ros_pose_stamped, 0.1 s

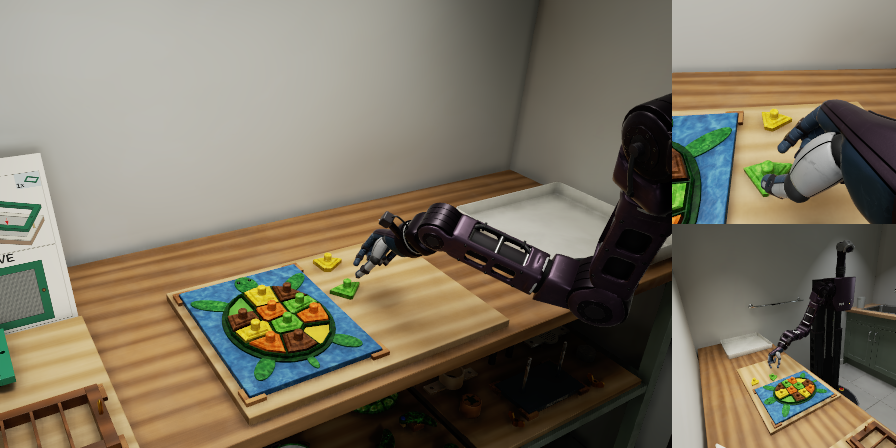R 285 -570 81, 58 -16 -80, -26 -97 0, 15, tips 12 20 105, 13 59 105, 6 37 62, -8 34 56, -17 32 50. Base. Camera 685 374 679, -31 -84 -45, -94 33 4
pose: {position: {x: 0.2848, y: -0.5698, z: 0.0814}, orientation: {x: 0.940, y: -0.124, z: 0.314, w: 0.042}}
gripper: {position: 0.0153}
thumb: {thumb_x: 0.0125, thumb_y: 0.0198, thumb_z: 0.1047}
index: {index_x: 0.0130, index_y: 0.0586, index_z: 0.1051}
middle: {middle_x: 0.0057, middle_y: 0.0368, middle_z: 0.0620}
ring: {ring_x: -0.0081, ring_y: 0.0339, ring_z: 0.0555}
little: {little_x: -0.0175, little_y: 0.0324, little_z: 0.0499}
base: {forward: 0.0000, left: 0.0000, turn_left: 0.000}

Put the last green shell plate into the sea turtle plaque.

pose: {position: {x: 0.2725, y: -0.5806, z: 0.0756}, orientation: {x: 0.941, y: -0.105, z: 0.319, w: 0.035}}
thumb: {thumb_x: 0.0125, thumb_y: 0.0190, thumb_z: 0.1046}
index: {index_x: 0.0130, index_y: 0.0589, index_z: 0.1051}
middle: {middle_x: 0.0057, middle_y: 0.0366, middle_z: 0.0617}
ring: {ring_x: -0.0081, ring_y: 0.0341, ring_z: 0.0550}
little: {little_x: -0.0173, little_y: 0.0323, little_z: 0.0500}
base: {forward: 0.0000, left: -0.0001, turn_left: 0.000}
